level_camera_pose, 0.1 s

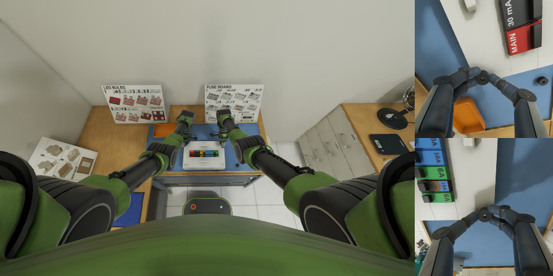R 99 934 439, -1 100 1, -9 -1 100, 15, tips 0 -17 144, 12 16 146, -12 15 146. L -145 935 436, -1 100 2, -39 1 -92, 14, tips 0 16 144, 12 -14 145, -12 -17 146. Base. Head 0 63. Camera 1027, 0 89 45, 100 0 0
R525734360499600501491499600015t500500500i500500500m500500500 L464734359499600502461501408014t500500500i500500500m500500500 B500500500 E500500

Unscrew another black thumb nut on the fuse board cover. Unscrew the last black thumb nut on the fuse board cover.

R525733360500600500431500572000t500516494i500490496m500489496 L463733359499600500527500404001t500483492i500512495m500517493
